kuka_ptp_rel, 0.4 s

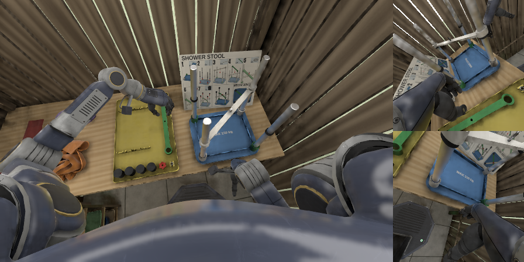R joints -14 -44 -11 133 -20 -81 36, 167 -168 927, -40 2 -92, 88 -26 -39, 96, tips 15 -12 123, 21 106 124, 4 106 125, -13 107 122, -28 104 102. L joints 46 58 -82 86 86 -70 -53, 467 102 1007, -1 0 -100, -9 100 0, 28, tips 15 -25 125, 21 -69 125, 4 -69 125, -12 -69 122, -28 -71 109. Torso joints 726. Base. Head -6 64. Camera 93 -6 1566, 44 -5 -90, -11 -99 0

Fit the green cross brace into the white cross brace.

R: PTP_REL {A1 -0.02, A2 -0.11, A3 -0.06, A4 0.09, A5 -0.08, A6 0.02, A7 0.06}
L: PTP_REL {A1 -5.85, A2 -4.40, A3 0.03, A4 -18.75, A5 2.04, A6 5.32, A7 -15.48}
L: GRIP(28.3)
